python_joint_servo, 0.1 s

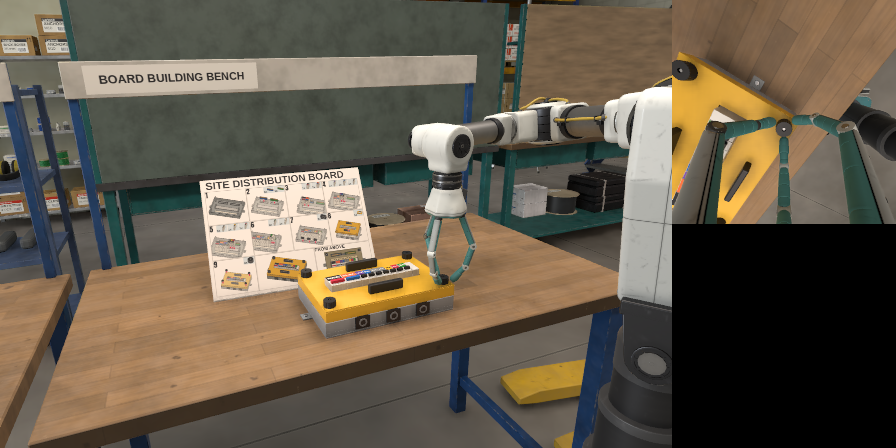R joints 84 46 -89 117 -97 88 98, 403 -114 76, 0 0 -100, -89 45 0, 29, tips 0 -21 199, 20 9 200, -17 10 199. Torso joints 383. Base. Camera -21 723 497, 63 -72 -30, -76 -65 -3
arm.servo_j([1.458, 0.805, -1.555, 2.037, -1.696, 1.541, 1.706])
arm.gripper.move(0.029)
arm.move_thumb(0.000, -0.021, 0.199)
arm.move_index(0.020, 0.009, 0.200)
arm.move_middle(-0.017, 0.010, 0.199)
torso.move(0.383)
base.move(0.000, 0.000, 0.000)

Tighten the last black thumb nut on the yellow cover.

arm.servo_j([1.472, 0.804, -1.573, 2.034, -1.688, 1.529, 1.085])
arm.gripper.move(0.032)
arm.move_thumb(0.000, -0.023, 0.200)
arm.move_index(0.020, 0.011, 0.200)
arm.move_middle(-0.019, 0.011, 0.200)
